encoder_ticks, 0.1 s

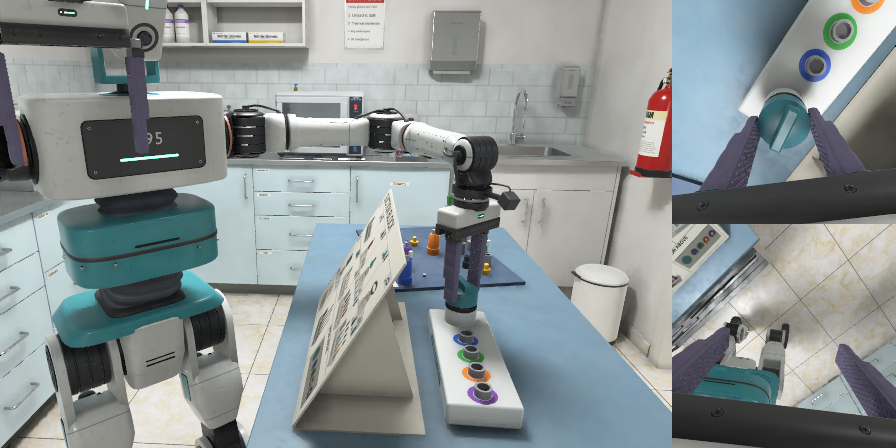R joints 124 34 -76 99 -53 115 -103, 345 -141 405, 0 0 -100, 0 -100 0, 128. L joints 90 64 -91 81 -90 89 -163, 495 445 105, 0 0 -100, 0 -100 0, 58. Torso joints 396. Base. Camera 1002 -264 495, -75 59 -30, 62 79 1
3463,2431,1181,3170,1440,3357,877,128,3071,2779,1011,2966,1028,3060,190,58,396,0,0,2048

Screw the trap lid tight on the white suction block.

3463,2430,1180,3170,1440,3357,877,128,3071,2779,1012,2965,1028,3060,180,72,395,0,0,2048
